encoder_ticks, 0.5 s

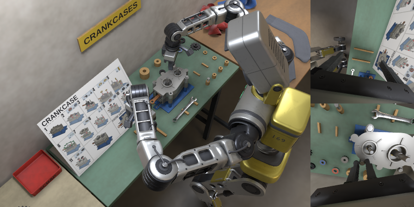R joints 95 33 -93 92 95 -90 -134, 473 -127 127, 0 0 -100, -23 97 0, 20. L joints 122 56 -112 110 108 -88 130, 407 247 192, 0 0 -100, 98 -19 0, 110. Torso joints 380. Base. Camera 40 769 1282, 28 -48 -83, -87 -50 0
3132,2418,988,3098,3124,1028,528,20,3431,2683,770,3302,3272,1044,3523,110,380,0,0,2048

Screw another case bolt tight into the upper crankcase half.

3131,2418,989,3098,3123,1028,524,3,3431,2683,770,3302,3272,1045,3523,110,380,0,0,2048
